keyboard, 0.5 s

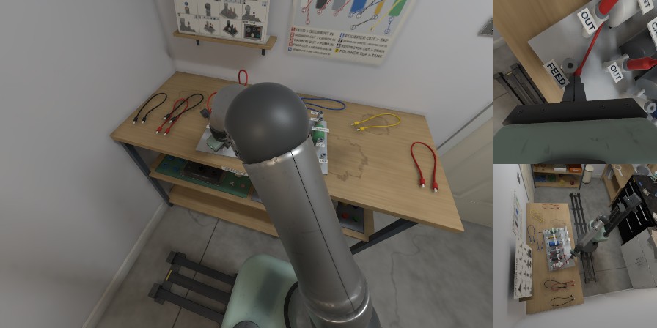R -100 587 529, -12 92 38, 66 -21 72, 0. Base. Camera 1423, 0 80 59, 100 0 0

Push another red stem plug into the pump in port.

-
